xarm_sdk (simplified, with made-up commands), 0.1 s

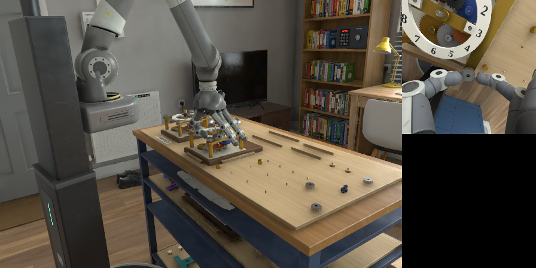R 354 -208 109, 0 0 -100, 20 -98 0, 24, tips 0 -25 158, 30 123 159, 0 22 160, -30 124 158. Base. Camera -375 -1000 461, 63 72 -30, 74 -67 -5
arm.set_servo_cartesian([354.4, -207.9, 109.4, 179.9, 0.0, 11.3])
arm.set_gripper_position(134)
arm.move_thumb(0.0, -24.9, 157.8)
arm.move_index(30.3, 122.6, 158.9)
arm.move_middle(0.0, 22.5, 159.8)
arm.move_ring(-30.3, 123.7, 157.5)
base.move(0.0, 0.0, 0.0)

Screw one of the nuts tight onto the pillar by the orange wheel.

arm.set_servo_cartesian([355.4, -207.6, 109.4, 179.9, 0.0, 38.3])
arm.move_thumb(0.0, -25.2, 157.5)
arm.move_index(30.3, 124.3, 157.7)
arm.move_middle(0.0, 22.6, 159.7)
arm.move_ring(-30.3, 124.0, 157.5)
